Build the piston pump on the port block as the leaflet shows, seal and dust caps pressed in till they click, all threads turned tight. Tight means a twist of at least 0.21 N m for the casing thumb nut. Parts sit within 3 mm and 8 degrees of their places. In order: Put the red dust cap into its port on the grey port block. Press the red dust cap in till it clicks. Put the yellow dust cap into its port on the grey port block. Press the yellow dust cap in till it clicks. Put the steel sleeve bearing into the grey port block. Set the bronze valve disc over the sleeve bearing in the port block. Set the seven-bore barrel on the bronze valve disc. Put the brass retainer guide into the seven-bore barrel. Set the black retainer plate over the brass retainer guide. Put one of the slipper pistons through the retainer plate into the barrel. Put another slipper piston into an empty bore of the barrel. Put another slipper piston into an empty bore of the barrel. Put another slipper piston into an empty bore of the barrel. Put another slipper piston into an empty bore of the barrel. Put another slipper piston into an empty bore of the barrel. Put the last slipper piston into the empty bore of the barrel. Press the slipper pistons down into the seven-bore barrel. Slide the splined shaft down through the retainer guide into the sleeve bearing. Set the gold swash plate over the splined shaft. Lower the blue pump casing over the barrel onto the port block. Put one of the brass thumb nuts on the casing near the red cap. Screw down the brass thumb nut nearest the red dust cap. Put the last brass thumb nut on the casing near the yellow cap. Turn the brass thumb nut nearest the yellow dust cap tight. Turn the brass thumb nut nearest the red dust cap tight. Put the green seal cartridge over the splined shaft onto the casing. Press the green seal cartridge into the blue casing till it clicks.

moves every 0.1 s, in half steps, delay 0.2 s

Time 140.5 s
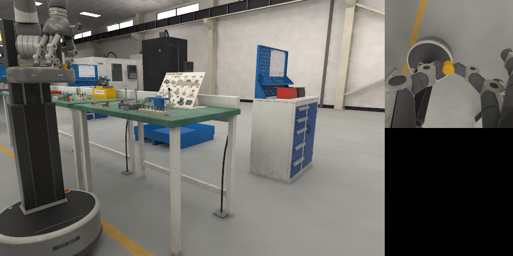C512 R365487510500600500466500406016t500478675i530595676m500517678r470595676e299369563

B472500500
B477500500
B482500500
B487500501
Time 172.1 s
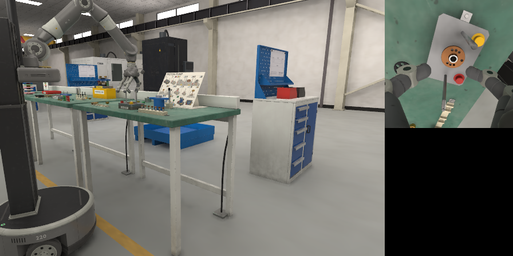C512 R393523697501600500458500409057t500458665i530622659m500539667r470622659e334391649

R580452537500464500500
R582468538500468500500r500504496
R569486533500478500500
R550500523500490500500
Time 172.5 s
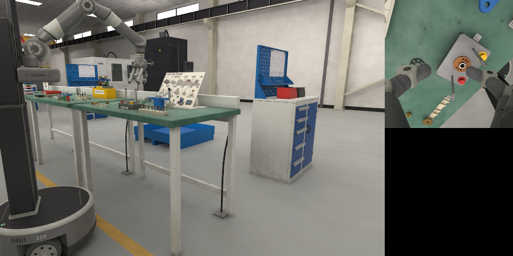C512 R409509704500600500480500402057t500459665i530625656m500539667r470621660e339396649

R527504511
hold
hold
hold
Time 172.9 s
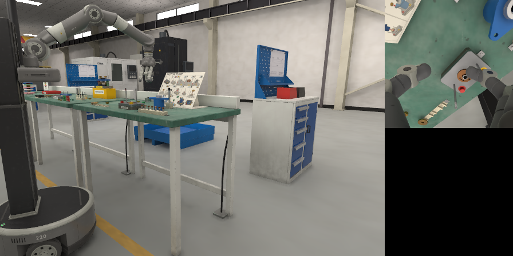C512 R420508709499600500491500400057t500459665i530625657m500539667r470621660e346405654

B501500501
B505500508
R500500500500498500500 B514500520
B525501535
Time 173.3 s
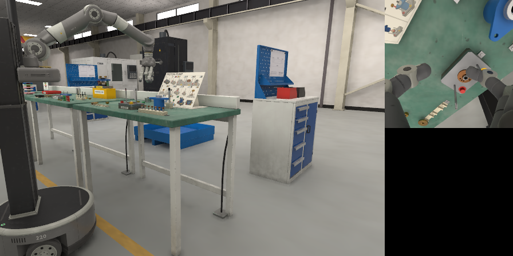C512 R420508709500600500491500400057t500459665i530625657m500539667r470621660e346405654

R502504506 B535501548
R500502506 B543502558
R500500503 B548503566
B551503571
